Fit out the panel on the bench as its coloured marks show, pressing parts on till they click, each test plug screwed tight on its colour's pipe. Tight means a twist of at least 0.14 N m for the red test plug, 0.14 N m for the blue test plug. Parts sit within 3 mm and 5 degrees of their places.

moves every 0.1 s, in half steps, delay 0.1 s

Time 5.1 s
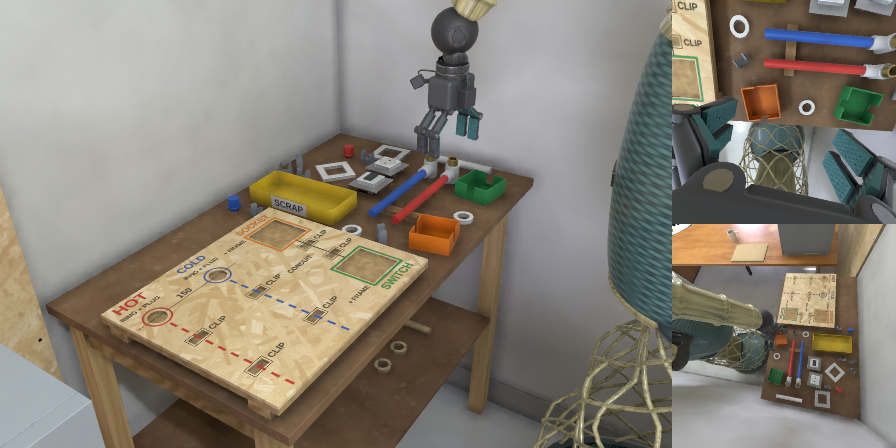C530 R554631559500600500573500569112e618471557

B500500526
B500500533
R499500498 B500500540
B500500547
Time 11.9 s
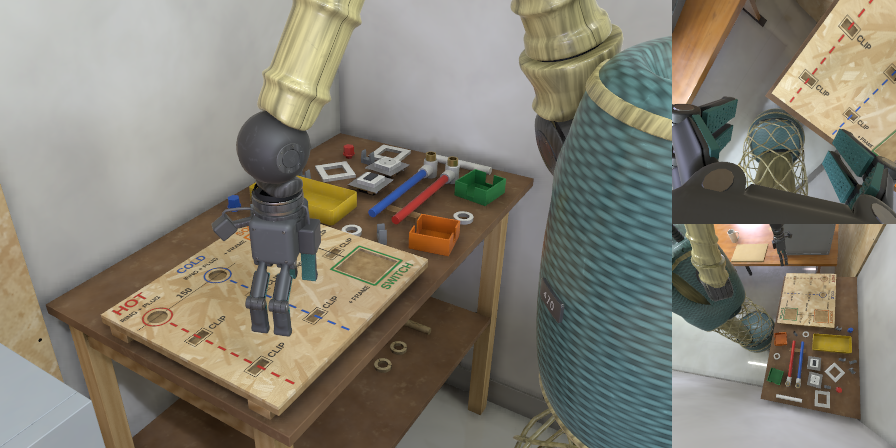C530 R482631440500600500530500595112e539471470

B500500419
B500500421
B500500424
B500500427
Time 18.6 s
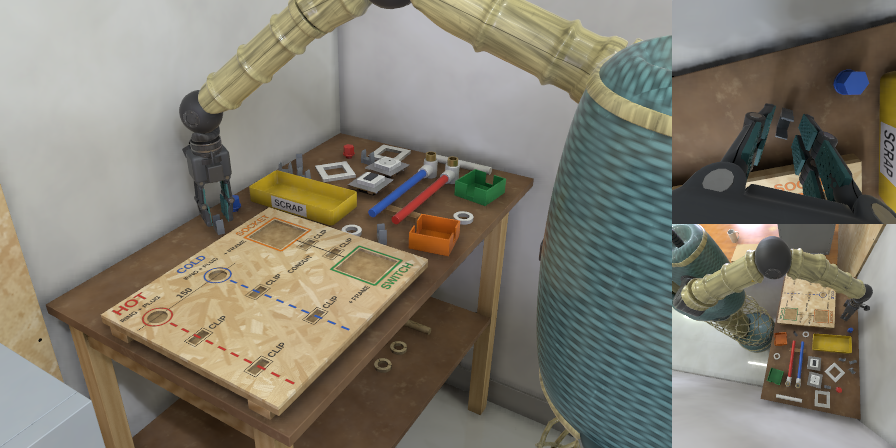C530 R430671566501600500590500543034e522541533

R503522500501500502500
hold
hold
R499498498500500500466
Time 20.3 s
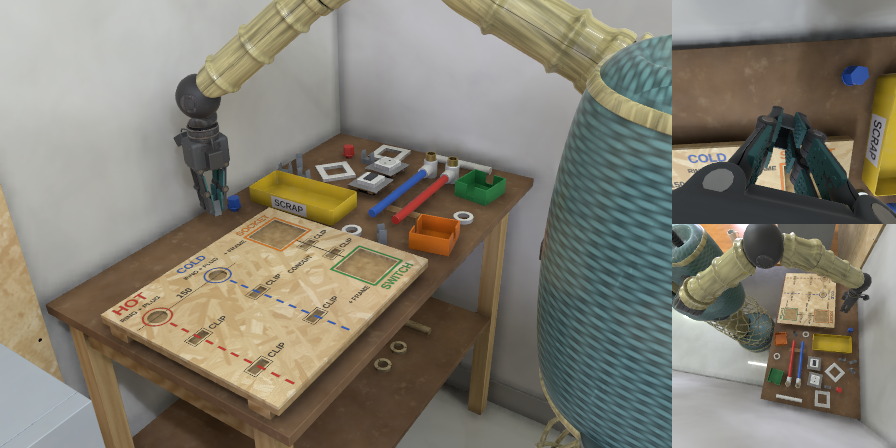C530 R431658556500600500580500560015e526530530

R507500437500464500500
R507500437500464500500
R504500436499464498500
R505500438499462498500e504492495
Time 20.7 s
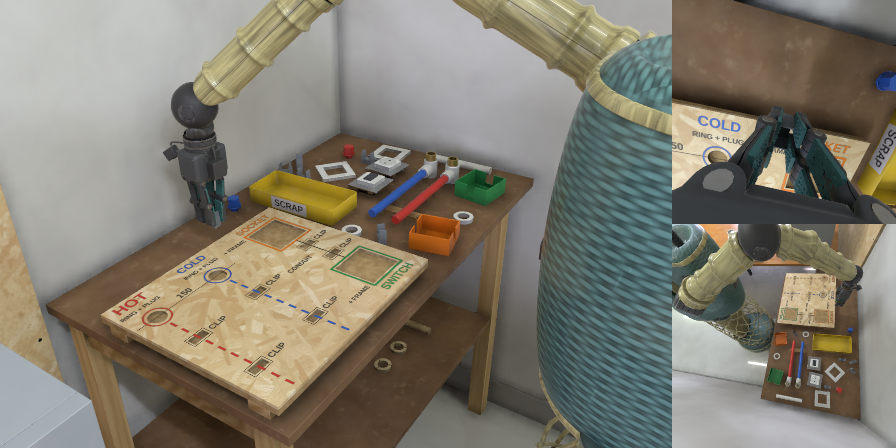C530 R433658542500600500560500580015e527526526

R505500438500462500500e504492495
R505500438500464500500
R505500435499464498500
R504500436499464498500
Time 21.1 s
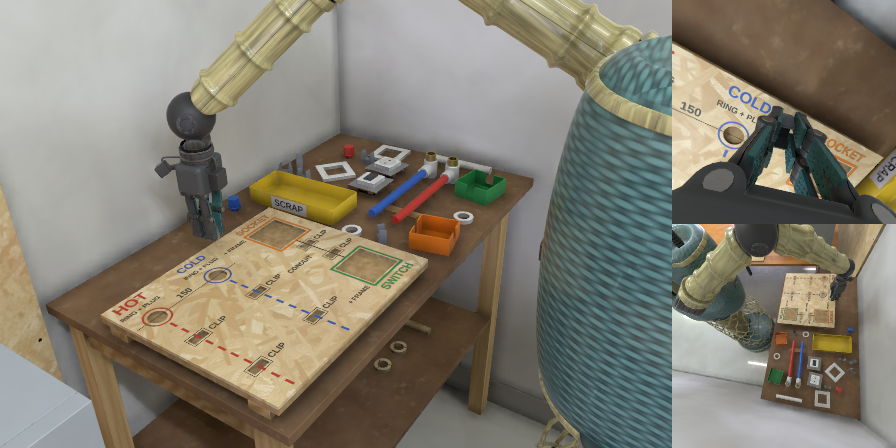C530 R434658528500600501535499594015e527524524

R505500438500464500500
R505500438498462501500
R505500435497462500500
R505500438499462498500
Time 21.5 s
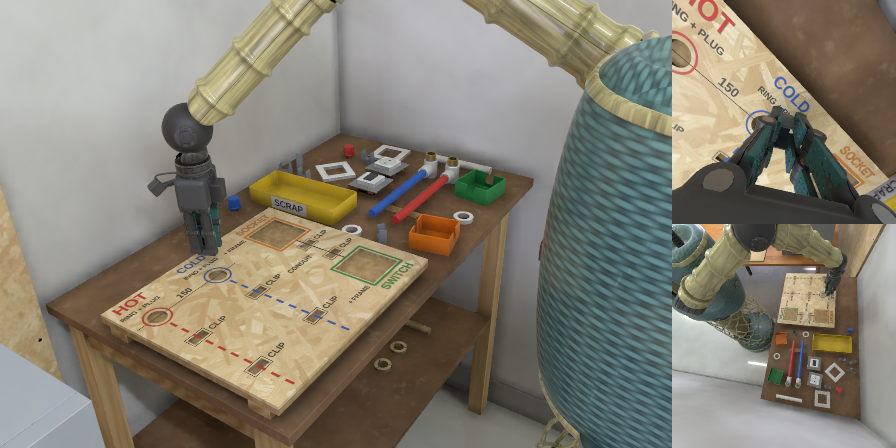C530 R435658514500600500508500600015e527522521

R505500438500464500500
R507500437500464500500
R505498435500462500500
R504500436500462500500
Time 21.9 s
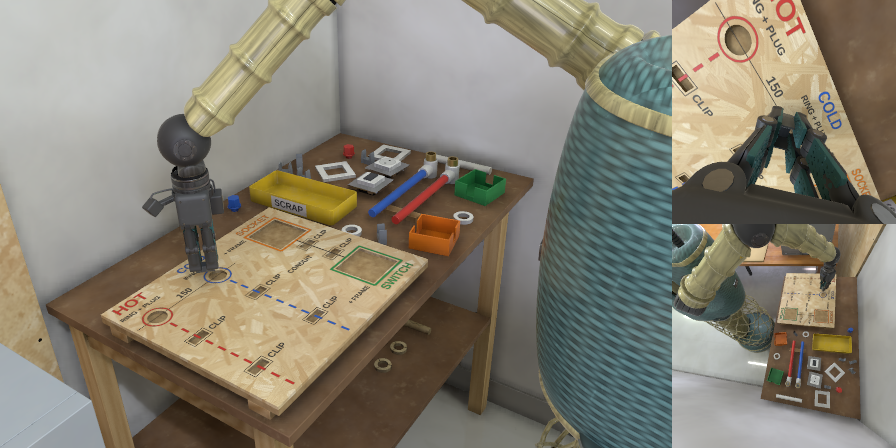C530 R436658501500600500480500598015e526521518

R505502438499464498500e494504492
R505500438499464498500e494506495
R505500438500464500500e493504490
R504500436500464500500
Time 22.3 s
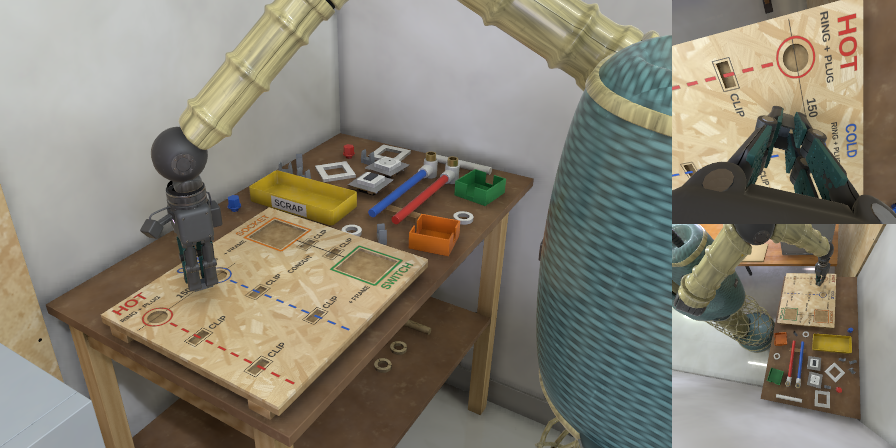C530 R437658485500600500450500587015e524522514

R505500435500464500500
R505500438500462500500
R506502439497464500500
R505506445497468500500
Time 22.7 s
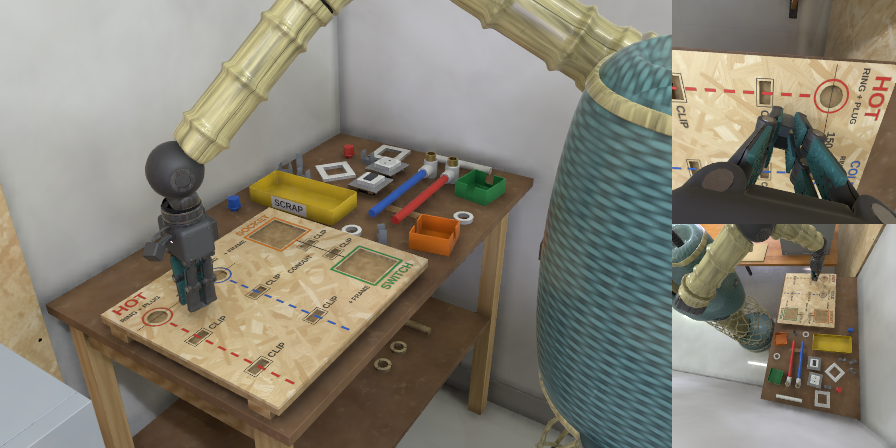C530 R438658473500600500430500572015e523523511

R503514459500476500500
R502518472500484500500
R501512484500492500500
hold
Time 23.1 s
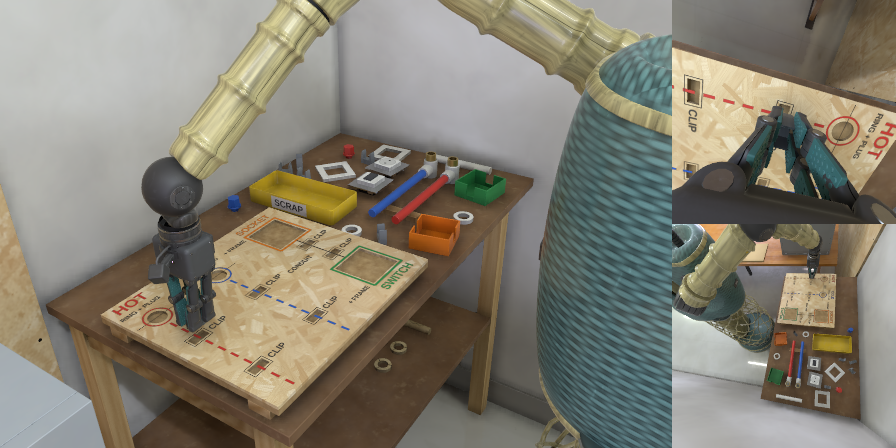C530 R439661463500600500418500557015e520526508

hold
hold
hold
R498500501
hold
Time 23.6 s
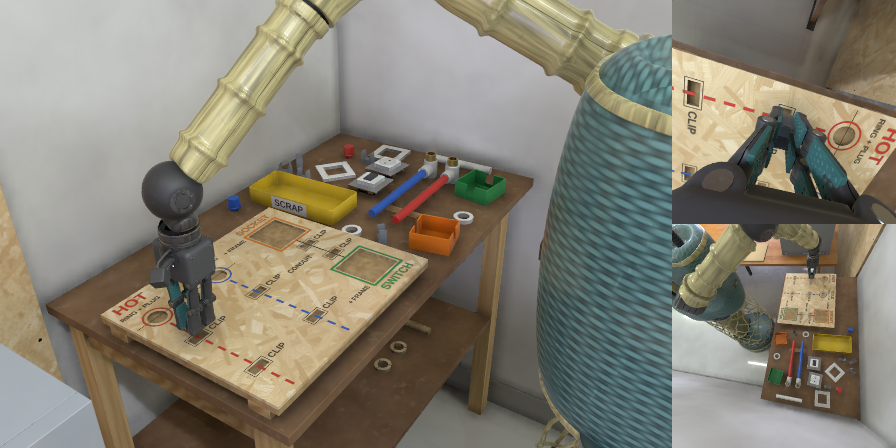C530 R439661463500600500418500557015e520526508

hold
hold
R500506497498500501500
R499512496
R500518497
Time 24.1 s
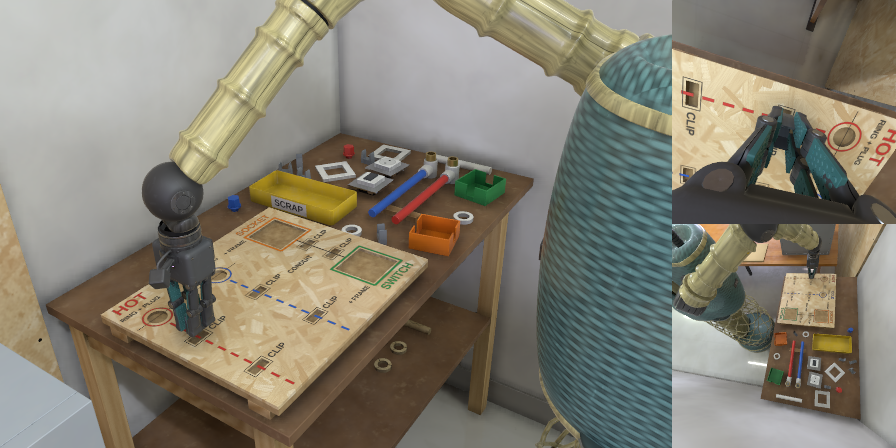C530 R439662463500600499418500557015e520526508

R500518500
R502518499
R502518499
R500522500
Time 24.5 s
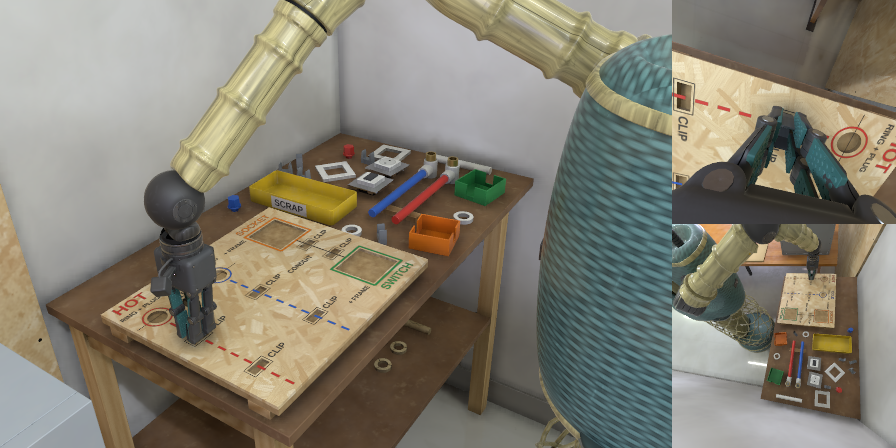C530 R439665463499600499418500557015e518528507

R497524500
R498528501
R498536501500500500500
hold
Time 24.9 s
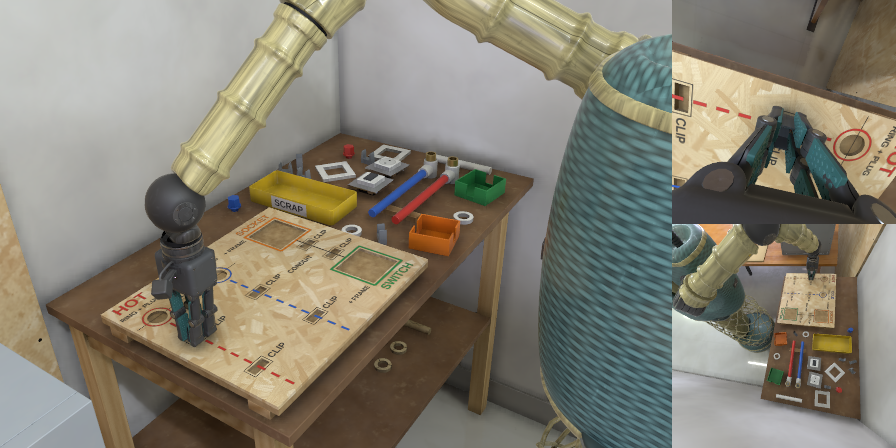C530 R439666463500600499418501557015e518529508

R498538501
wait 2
R498522501e495512503
R498510501
R498502501
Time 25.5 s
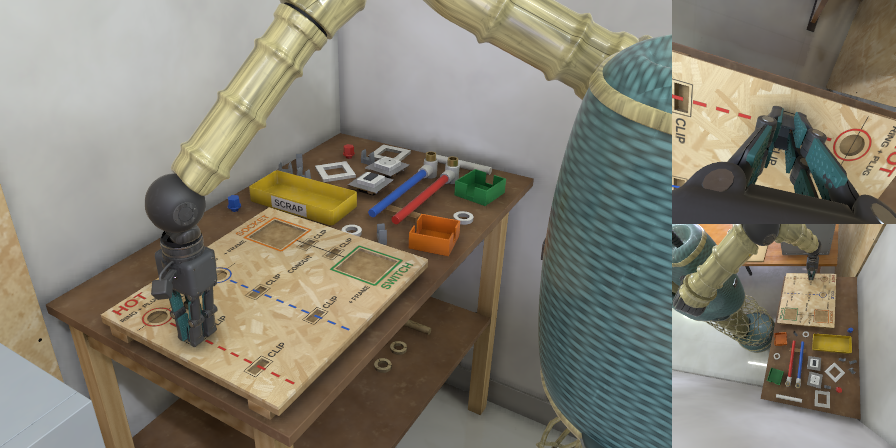C530 R439666463500600499418501557015e518529508

R500496500
R500494500
R498494501
hold
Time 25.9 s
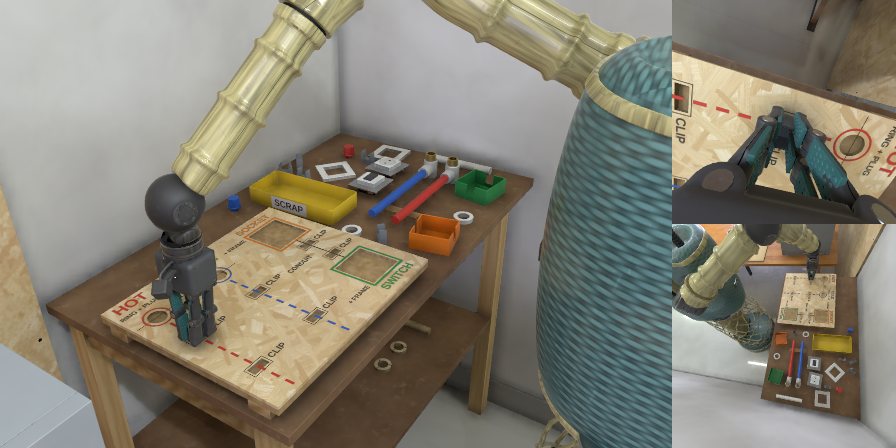C530 R439666463500600499418501557015e518529508

hold
R500494503500500500513
R498494501
hold
hold
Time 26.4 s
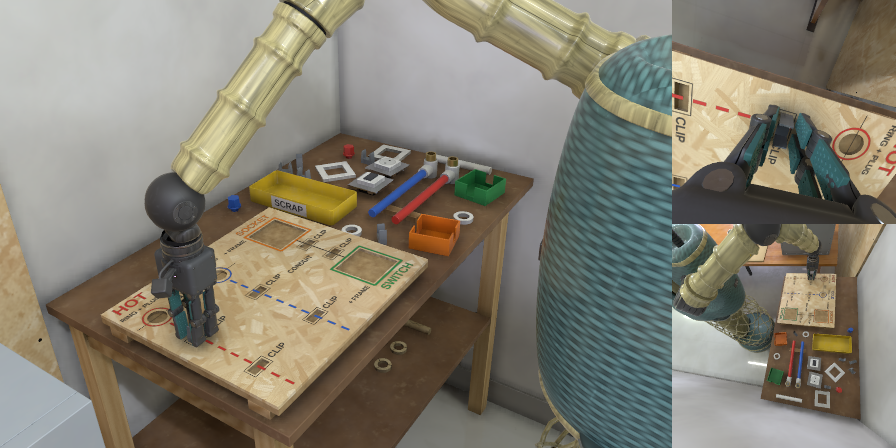C530 R439665463500600498418501557029e518529509

R502490499
R504470502
R514446512500496500500
R528432529500492500500
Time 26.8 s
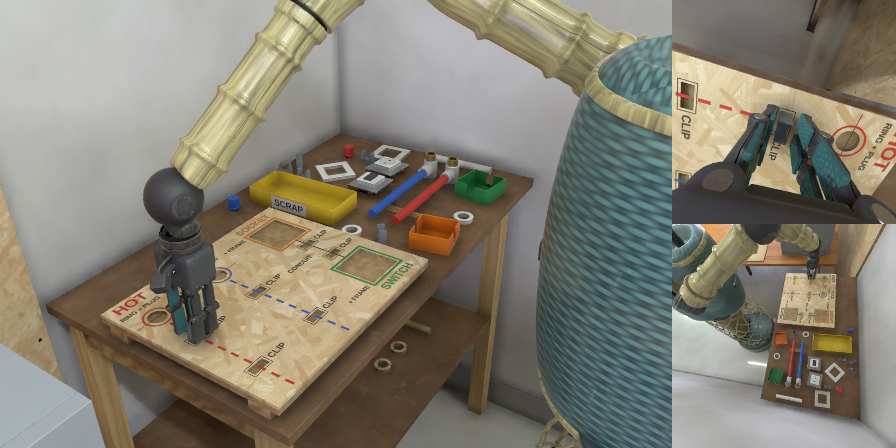C530 R439662463500600499418501557028e520527509

R546440551500490500506e551450552
R563462568500486500500e556458566
R571482577502482499500e558468572
R574494580502480499500e557474570
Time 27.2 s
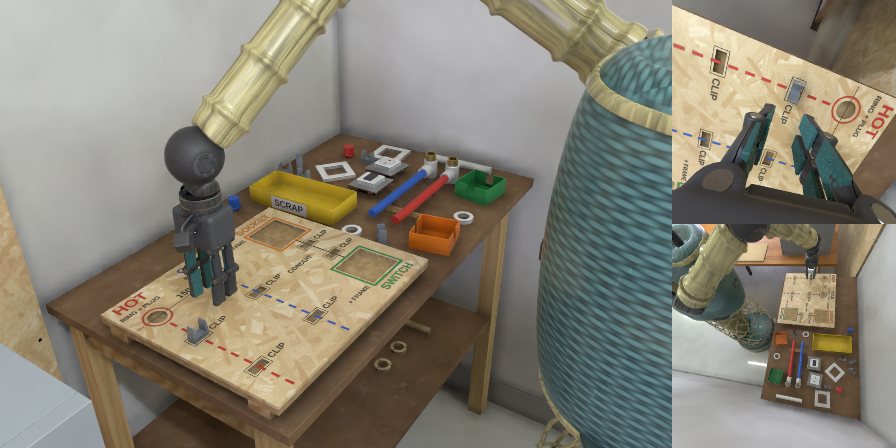C530 R448650473499600499413500550034e530516519

R574500580500480497500
R574500580500482497500
R574500580499482498500
R575500582500482500500e565488572
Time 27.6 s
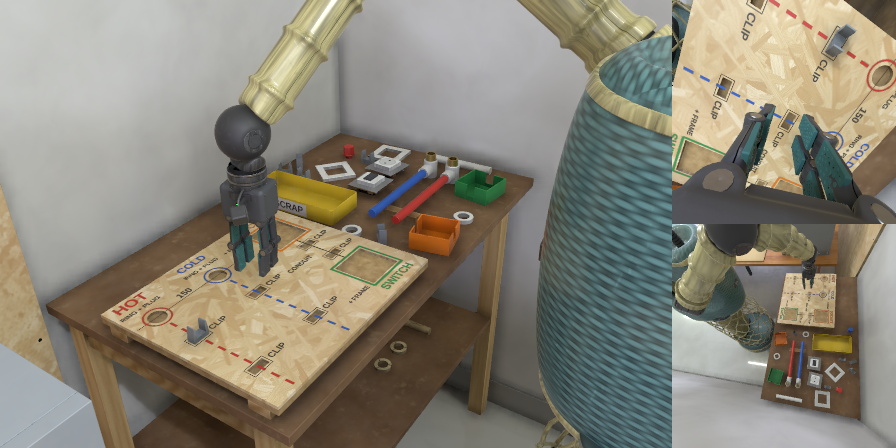C530 R464649491499600499407500537034e543511534

R575500582502480499500e568490569
R574502580502480499500e569494564
R573500579500482497500e571496562
R574498580500482497500e575496562
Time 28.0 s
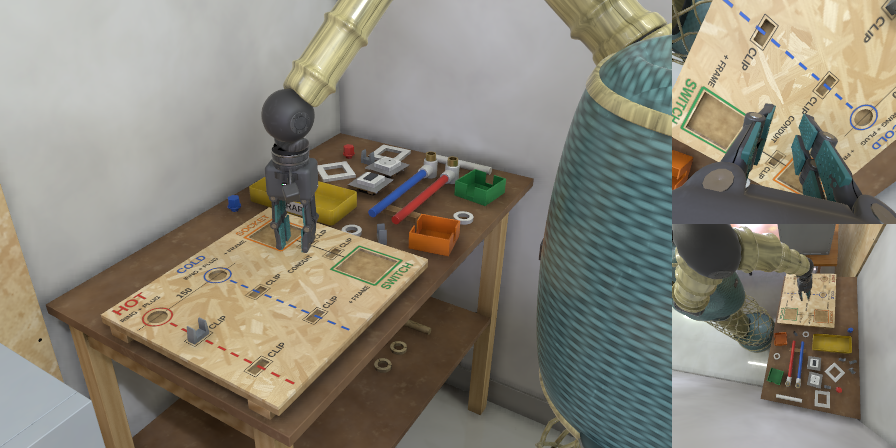C530 R480650508499600499403499523034e558509549

R575500579502480499500e579498560
R576502581502480499500e583502559
R575500582502482499500e586506557
R574500580502482499500e590508554
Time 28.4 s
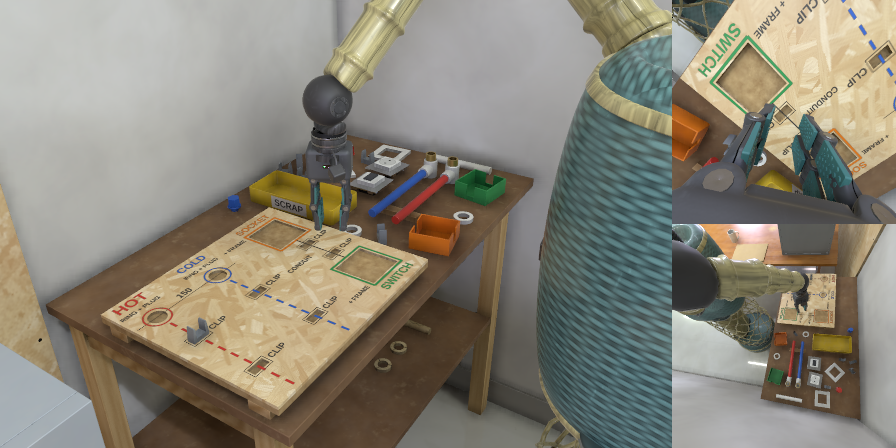C530 R497650526499600499400499509034e576508563

R573504579502482499500e587512551
R573512579500482497500e585518548
R564532570500484497500e563526541
R549556556502488499500e530532532
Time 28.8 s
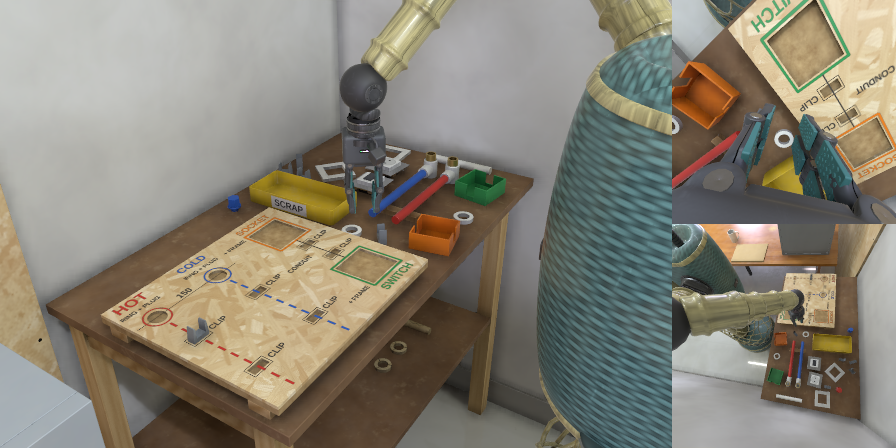C530 R512651543499600499400499495034e595511574

R530564535502492499500e499530523
R514554517e481522511
R505534504e481512504
hold
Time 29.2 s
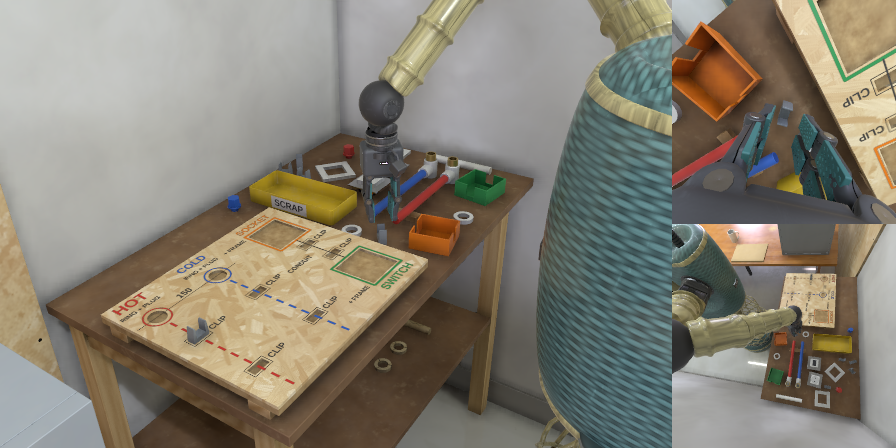C530 R520663552500600499401500488034e598518580

hold
hold
R499500498
hold
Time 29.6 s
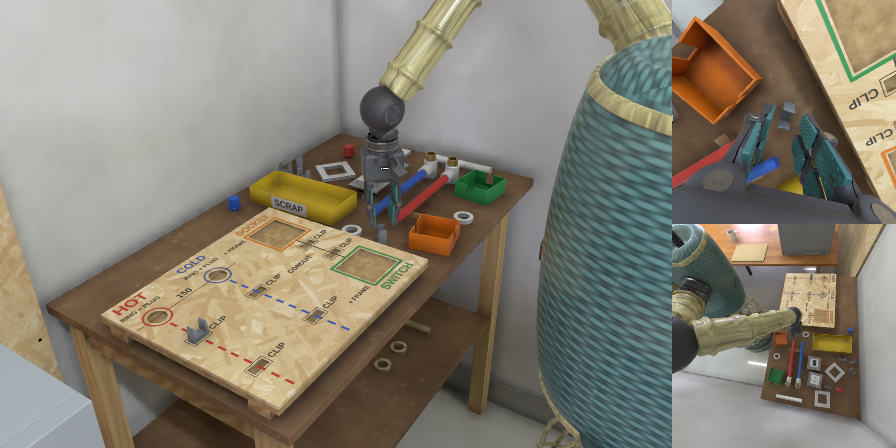C530 R520665552500600500401500488034e597518580

hold
R499500498
hold
R499500498
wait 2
R500508493
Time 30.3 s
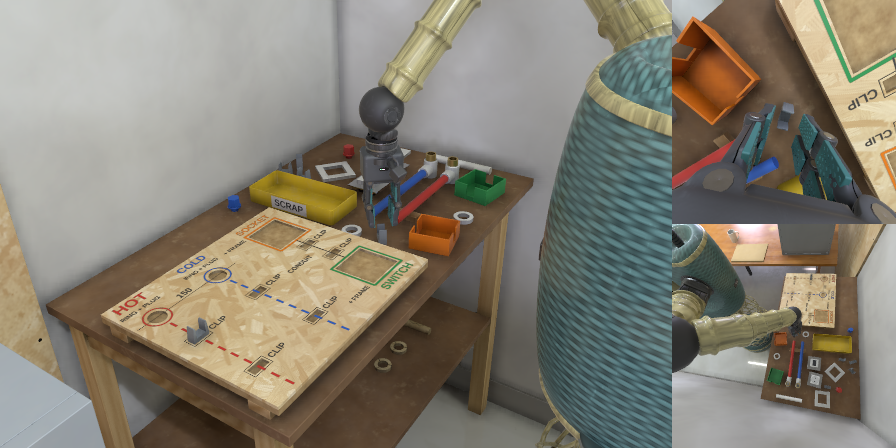C530 R520665551500600500401500488034e596518580

R498520487500502500500
R498530490
R499534496
R502532499
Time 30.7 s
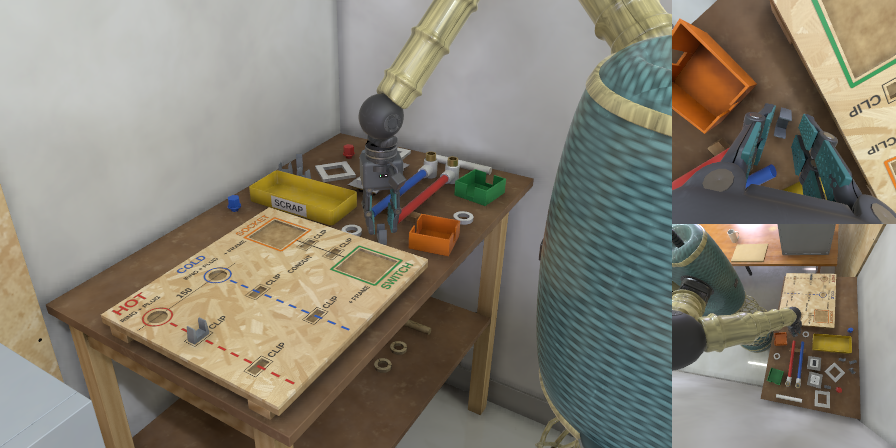C530 R520668550500600500401500489034e592519579

R502524499
R499512498
R499502498
hold
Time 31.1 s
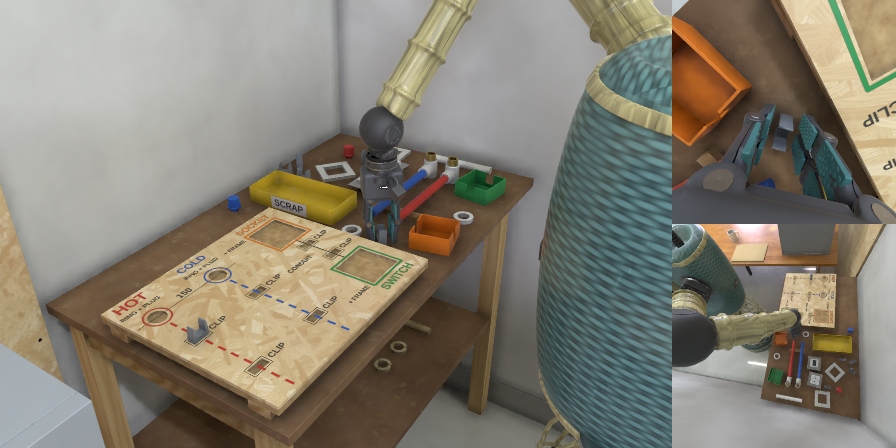C530 R520674549500600500401500489034e588522579

R500498500500502500466
R500500500e502504503
Re502504503
hold
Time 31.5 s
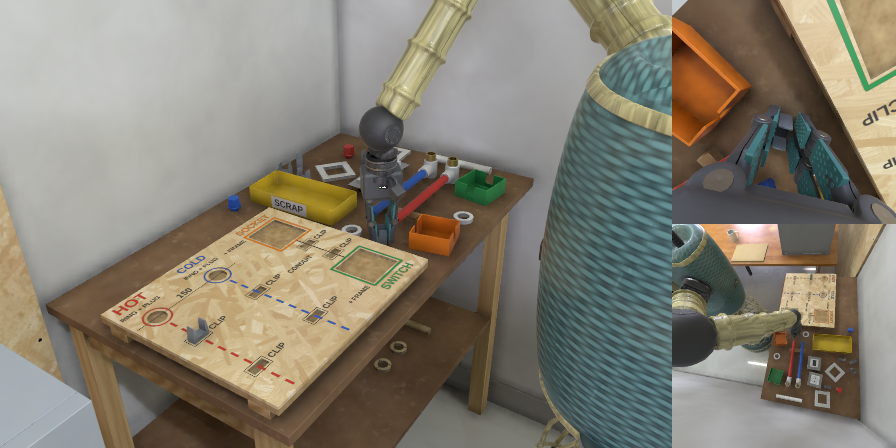C530 R520674549500600500400500490015e589522580

hold
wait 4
R501500502
hold
hold
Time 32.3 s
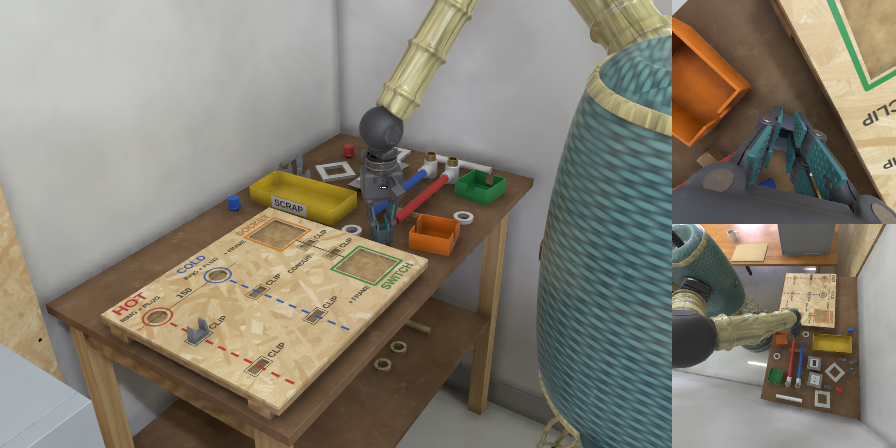C530 R520674550500600500400500490015e589522580

hold
R499480496
R497458492
R491434480500502500500e527468486
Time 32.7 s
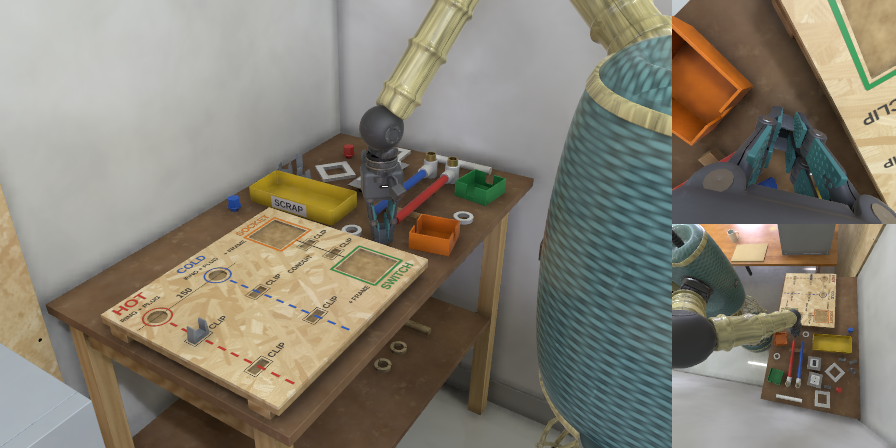C530 R520671549500600500400500490015e591519579

R482424464500506500500e517464478
R469436439500512500500e486460466
R458460420500516500500e451466454
R451482410500516500500e429474448
